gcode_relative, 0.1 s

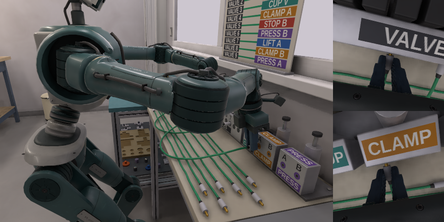R 526 -247 858, 21 0 -98, 0 -100 0, 12. L 525 29 858, 21 0 -98, 1 -100 0, 12. Base. Camera 140 -765 1184, 20 92 -34, 98 -22 0

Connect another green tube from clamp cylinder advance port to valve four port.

T1 G91 G1 X4.2 Y0.1 Z-0.7 A0.0 B0.0 C0.0 S0.0
T2 G91 G1 X4.3 Y0.2 Z-0.3 A0.0 B0.0 C0.0 S0.0
